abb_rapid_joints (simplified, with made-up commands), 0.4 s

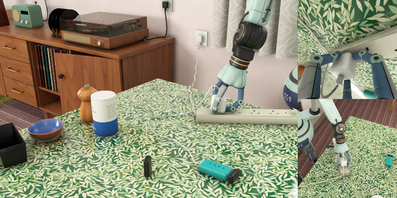R joints -26 20 124 -59 21 -22, 408 151 44, 31 -9 -95, -18 97 -16, 37, tips 0 -26 145, 18 10 140, -30 16 146. Torso joints 146. Camera 844 1120 511, -18 -91 -38, -98 21 -3
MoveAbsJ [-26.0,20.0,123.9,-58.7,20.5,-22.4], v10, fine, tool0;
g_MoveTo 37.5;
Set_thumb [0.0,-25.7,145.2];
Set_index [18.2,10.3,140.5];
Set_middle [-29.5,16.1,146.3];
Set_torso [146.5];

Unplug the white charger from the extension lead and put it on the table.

MoveAbsJ [-28.3,18.7,115.5,-34.2,29.1,-45.5], v300, fine, tool0;
g_MoveTo 22.5;
Set_thumb [0.0,4.8,127.7];
Set_index [-12.8,-7.5,119.5];
Set_middle [13.3,-8.2,116.8];
